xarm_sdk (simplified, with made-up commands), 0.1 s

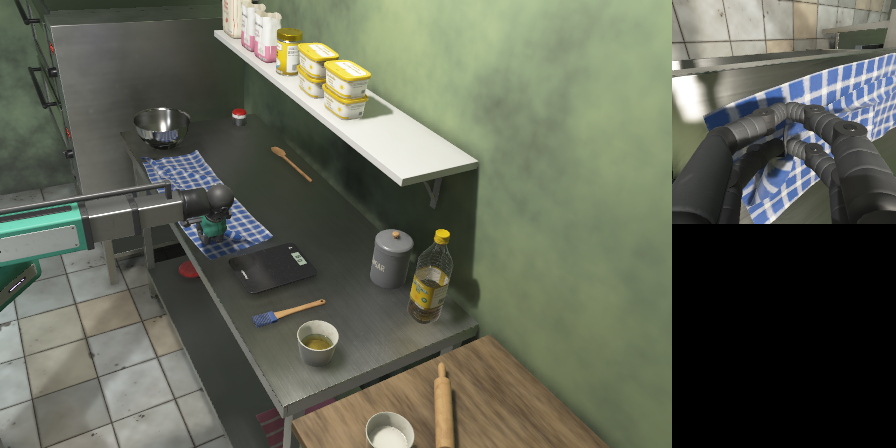R 448 542 53, -36 40 -84, -58 60 54, 0, tips 18 -3 147, 18 7 147, -18 8 145, -18 -7 145. Camera 1059 -688 1039, -15 81 -56, 97 24 9
arm.set_servo_cartesian([447.6, 541.8, 53.2, 147.1, 0.8, -136.6])
arm.set_gripper_position(0)
arm.move_thumb(18.2, -2.9, 146.7)
arm.move_index(18.4, 7.2, 147.0)
arm.move_middle(-18.4, 8.2, 145.2)
arm.move_ring(-18.4, -7.2, 145.5)

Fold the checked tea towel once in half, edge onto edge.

arm.set_servo_cartesian([444.2, 529.7, 41.8, 152.6, 1.2, -133.7])
arm.move_thumb(18.9, 12.2, 138.3)
arm.move_index(18.4, -15.4, 135.3)
arm.move_middle(-18.4, -9.1, 136.7)
arm.move_ring(-18.4, 10.2, 136.8)
